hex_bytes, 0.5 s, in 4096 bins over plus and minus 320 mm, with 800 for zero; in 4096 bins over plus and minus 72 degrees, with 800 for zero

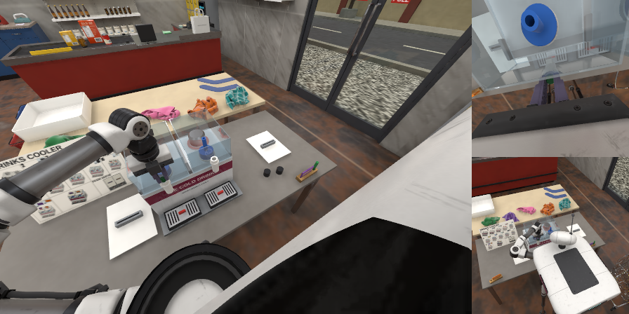R -252 449 306, -2 100 1, 86 1 51, 14. Base. Camera 742, 0 74 67, 100 0 0

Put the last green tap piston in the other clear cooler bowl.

800800800800800800B94800800800
